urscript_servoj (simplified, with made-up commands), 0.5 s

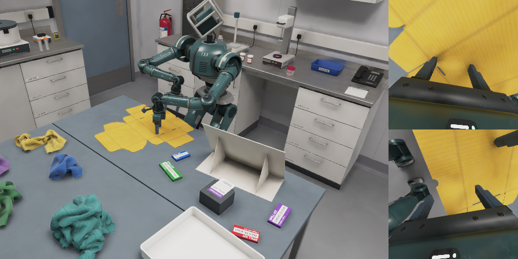R joints 70 20 -99 124 51 -93 17, 317 -25 52, 27 -1 -96, 96 -1 27, 100. L joints 64 22 -79 81 66 -87 13, 493 81 21, 0 0 -100, -70 -71 0, 75. Torso joints 401. Base. Camera 1399 1440 1028, -56 -64 -53, -76 64 4
right: servoj([1.2242, 0.3433, -1.7313, 2.1702, 0.8879, -1.6257, 0.2971])
right: rq_move(23)
left: servoj([1.1178, 0.3765, -1.3731, 1.4170, 1.1538, -1.5262, 0.2316])
left: rq_move(81)
set_torso([0.401])
set_base([0.000, 0.000, 0.0000])

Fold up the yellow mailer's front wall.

right: servoj([1.2248, 0.3452, -1.7296, 2.1663, 0.8907, -1.6217, 0.2915])
left: servoj([1.0828, 0.3690, -1.3859, 1.3899, 1.1241, -1.4816, 0.2196])
set_base([0.000, 0.000, 0.0001])
